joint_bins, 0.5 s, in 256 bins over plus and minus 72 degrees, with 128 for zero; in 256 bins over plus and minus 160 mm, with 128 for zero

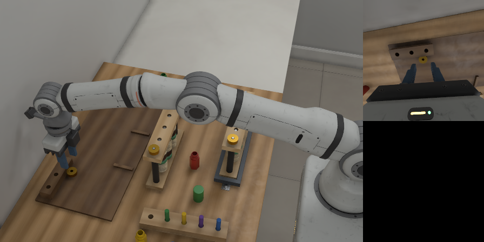R joints -6 69 36 1 75 10, 808 81 80, -1 1 -100, -7 -100 -1, 38. Torso joints 509. Base. Camera 274 777 1082, 19 -66 -72, -96 -27 -1

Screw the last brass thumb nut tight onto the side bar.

128 130 127 128 127 128 89 128 128 128 128
